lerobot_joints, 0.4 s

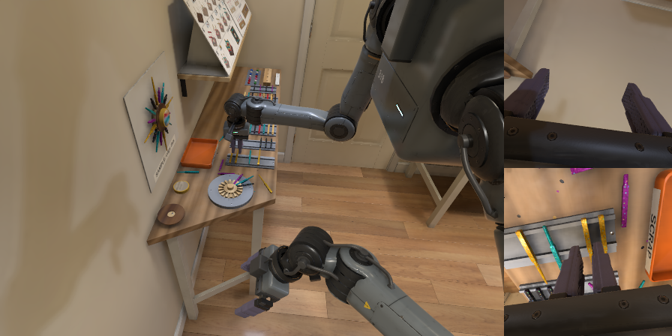R joints 3 5 16 87 2 -89 72, 433 -405 62, 1 -8 -100, 100 1 1, 16. L joints -18 46 -44 130 31 -63 31, 330 210 156, 56 0 -83, 0 100 0, 94. Torso joints 670. Base. Camera 305 520 794, 5 -74 -67, -100 -9 3
{"right_j1.pos": 2.7, "right_j2.pos": 5.1, "right_j3.pos": 15.6, "right_j4.pos": 86.5, "right_j5.pos": 2.3, "right_j6.pos": -89.0, "right_j7.pos": 71.5, "right_grip.pos": 17, "left_j1.pos": -17.6, "left_j2.pos": 45.8, "left_j3.pos": -44.4, "left_j4.pos": 129.8, "left_j5.pos": 30.9, "left_j6.pos": -62.8, "left_j7.pos": 31.1, "left_grip.pos": 100, "t1.pos": 669.8, "forward.pos": 0.0, "left.pos": 0.0, "turn_left.pos": 0.0}

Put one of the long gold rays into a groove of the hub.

{"right_j1.pos": 8.4, "right_j2.pos": -2.4, "right_j3.pos": 35.1, "right_j4.pos": 79.4, "right_j5.pos": -4.5, "right_j6.pos": -84.3, "right_j7.pos": 59.3, "right_grip.pos": 14, "left_j1.pos": -17.6, "left_j2.pos": 45.8, "left_j3.pos": -44.4, "left_j4.pos": 129.8, "left_j5.pos": 30.9, "left_j6.pos": -62.8, "left_j7.pos": 31.1, "left_grip.pos": 100, "t1.pos": 669.7, "forward.pos": -0.1, "left.pos": -0.1, "turn_left.pos": 0.0}
